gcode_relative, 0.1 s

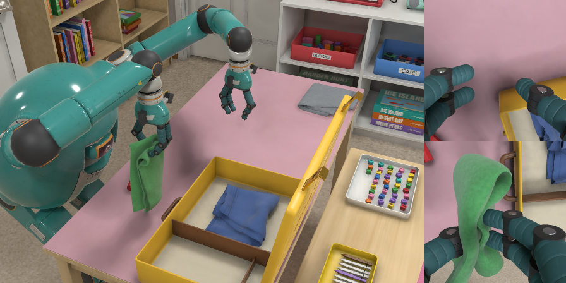R 419 -116 242, 1 0 -100, 100 -6 1, 3, tips 0 -24 144, 12 -4 143, -12 -4 144. L 503 229 179, -1 -1 -100, 94 -34 -1, 39, tips 0 28 146, 12 -28 147, -12 -27 146. Base. Camera 972 -975 978, -34 74 -58, 91 41 -1

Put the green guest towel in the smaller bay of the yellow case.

T1 G91 G1 X0.3 Y-7.6 Z-0.5 A0.0 B0.0 C0.0 S0.0
T2 G91 G1 X0.0 Y0.0 Z0.0 A0.0 B0.0 C0.0 S38.2
